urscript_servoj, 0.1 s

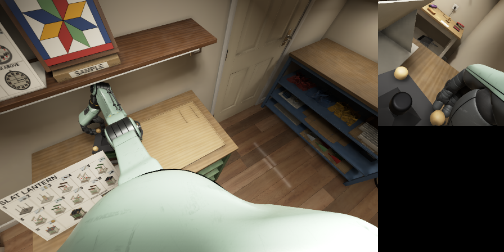R joints -16 54 32 37 -83 -87, 706 305 190, 0 0 -100, -16 99 0, 24, tips 19 34 149, 30 78 150, 8 78 150, -13 48 80. Torso joints 818. Base. Camera 97 -23 936, 52 -18 -83, -33 -95 0
servoj([-0.2723, 0.9493, 0.5617, 0.6504, -1.4564, -1.5190])
rq_move(201)
set_thumb([0.019, 0.034, 0.149])
set_index([0.030, 0.078, 0.150])
set_middle([0.008, 0.078, 0.150])
set_ring([-0.013, 0.048, 0.080])
set_torso([0.818])
set_base([0.000, 0.000, 0.0000])

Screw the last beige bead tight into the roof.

servoj([-0.2715, 0.9467, 0.5657, 0.6499, -1.4567, -1.5147])
rq_move(200)
set_thumb([0.019, 0.035, 0.149])
set_base([0.000, 0.000, 0.0003])
